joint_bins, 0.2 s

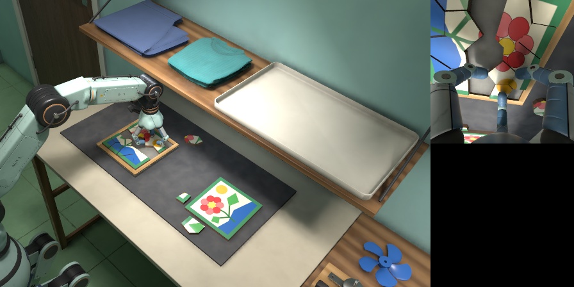R joints 11 27 66 3 73 7, 592 -101 40, 0 0 -100, 95 -31 0, 51, tips 0 -35 134, 29 16 134, -29 16 134. Torso joints 13. Base. Camera -202 -1010 1178, 58 44 -69, 66 -75 7

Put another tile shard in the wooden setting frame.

134 126 131 129 127 117 94 128 128 128 128 128 128 128 128 128 128 128 128 128
